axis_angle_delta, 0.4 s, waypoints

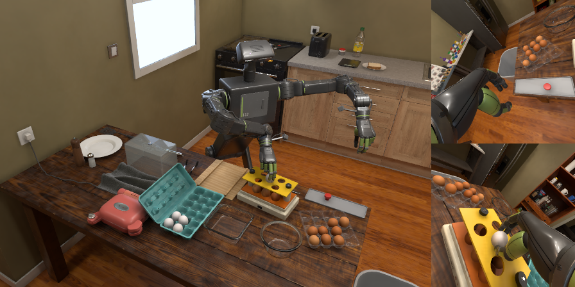R 431 -57 929, 26 -9 -96, 92 -28 27, 35, tips 15 22 124, 24 72 125, 6 72 125, -10 43 57, -22 41 52. L 522 352 1053, 0 0 -100, -95 30 0, 34, tips 15 -22 124, 24 -71 125, 6 -71 125, -10 -40 66, -21 -39 60. Base. Camera 1577 -769 1910, -80 30 -52, 35 94 1

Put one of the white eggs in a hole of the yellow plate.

right position: -0.1 0.1 -0.1; rotation: 0.42 0.73 0.55 0.2; gripper: 4.1; thumb: 0.0 -0.4 0.0; index: 0.0 0.4 0.0; middle: 0.0 0.4 0.1; ring: 0.0 -0.1 0.1; little: 0.0 -0.1 0.0
left position: 0.0 0.0 0.0; rotation: 0.99 -0.11 -0.11 0.1; gripper: 3.4; thumb: 0.0 0.1 0.0; index: 0.0 0.0 0.0; middle: -0.1 0.0 0.1; ring: 0.0 0.0 -0.1; little: -0.1 0.0 -0.1
base: 0.0 0.0 0.0
